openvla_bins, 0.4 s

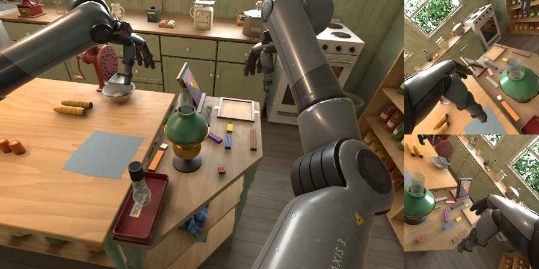R 164 -164 655, -3 75 66, -31 -63 71, 85, tips 17 -4 124, 28 97 125, 6 98 124, -17 98 121. L -186 -184 656, 1 75 66, -37 61 -70, 96, tips 17 11 122, 29 -104 124, 6 -105 125, -18 -105 121. Camera 663, 4 -76 -65

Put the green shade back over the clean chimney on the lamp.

done
